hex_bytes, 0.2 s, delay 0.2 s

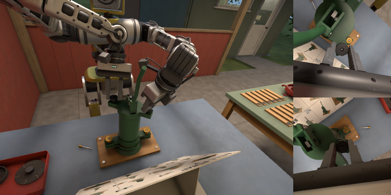R -85 315 427, 0 93 -38, -100 0 -2, 28. L 40 315 384, -28 93 26, 68 0 73, 29. Base. Camera 570, 6 58 81, 99 -11 0

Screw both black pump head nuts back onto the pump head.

7FF8008007F98137FE9AF7FC7FC7FF803812809A5B800800800
